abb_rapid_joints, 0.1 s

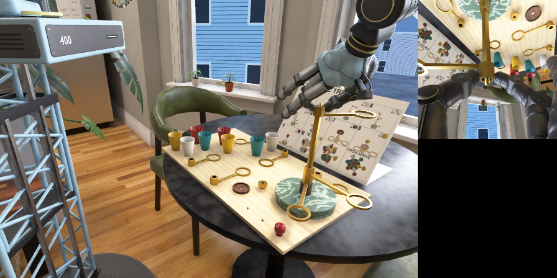R joints -22 59 -37 93 -112 -75 -58, 734 129 311, -15 53 -84, -98 -19 6, 19, tips 0 -23 175, 30 94 177, 0 19 177, -30 94 177. Torso joints 727. Base. Camera 531 -562 513, -11 91 -41, 99 12 -1
MoveAbsJ [-21.7,58.9,-37.4,93.4,-111.9,-74.7,-58.4], vmax, fine, tool0;
g_MoveTo 18.9;
Set_thumb [0.0,-23.3,175.4];
Set_index [30.3,94.2,176.7];
Set_middle [0.0,18.9,177.1];
Set_ring [-30.3,94.3,176.8];
Set_torso [726.9];
Set_base [0.0,0.0,0.0];

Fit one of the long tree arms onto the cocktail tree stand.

MoveAbsJ [-21.5,59.6,-36.9,93.8,-110.8,-73.6,-59.2], vmax, fine, tool0;
g_MoveTo 3.9;
Set_thumb [0.0,-15.5,172.9];
Set_index [30.3,94.1,176.8];
Set_middle [0.0,7.5,172.7];
Set_ring [-30.3,93.4,176.9];
Set_base [-0.1,0.0,0.0];
